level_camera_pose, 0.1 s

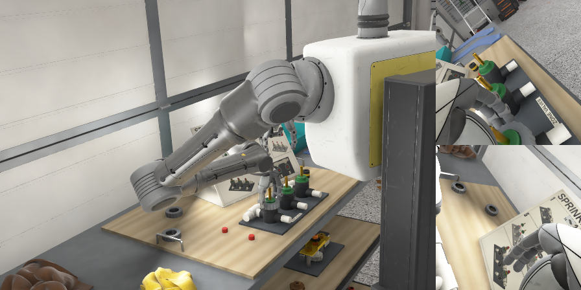R 176 540 1631, 0 100 0, -100 0 3, 76, tips 11 5 134, 26 97 136, 7 97 136, -11 43 71. L 117 652 1434, 0 100 -2, -58 -1 -81, 61, tips 12 -12 134, 26 -89 136, 7 -89 136, -11 -43 70. Base. Camera 741, -2 30 95, 100 7 0
R544635658500600500400500503076t500500500i500500500m500500500r500500500 L529663608500600498442499419061t500500500i500500500m500500500r500500500 B500500500

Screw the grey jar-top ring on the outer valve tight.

Rt500501500i500499500m500501500 L529663609500600500489500401060m500501500
